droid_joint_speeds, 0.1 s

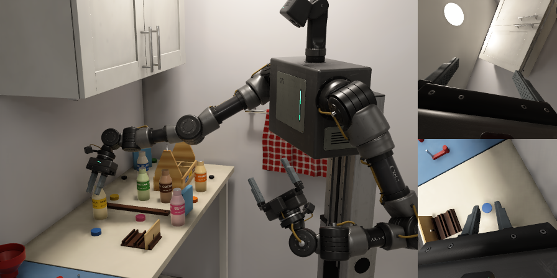R joints 56 3 40 36 -12 -75 117, 773 -313 164, 41 41 -81, 70 -71 0, 30. L joints -25 22 9 121 -31 63 111, 303 238 380, 26 -59 77, 56 -55 -62, 110. Torso joints 936. Base. Camera 770 1349 824, -25 -93 -28, -96 26 -1

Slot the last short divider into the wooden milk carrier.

[-0.22, -0.29, -0.71, 0.24, 0.32, -0.13, 0.13, 0.73, -0.01, 0.00, 0.00, 0.01, 0.00, 0.00, -0.01, 0.00, 0.000, 0.000, 0.000, 0.00]
